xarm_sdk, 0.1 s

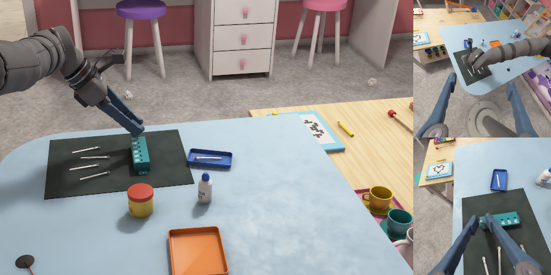R 680 -68 60, 61 -11 -79, -18 -98 0, 17. L 428 46 360, 42 -53 -73, -70 -70 11, 124. Camera 440 -1063 656, 33 79 -52, 93 -37 2
right.set_servo_cartesian([679.8, -68.0, 59.9, 179.8, -38.0, -10.0])
right.set_gripper_position(117)
left.set_servo_cartesian([428.4, 46.5, 360.2, 171.5, -42.3, -39.1])
left.set_gripper_position(850)

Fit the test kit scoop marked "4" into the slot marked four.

right.set_servo_cartesian([679.8, -68.0, 49.0, 180.0, -38.0, -10.0])
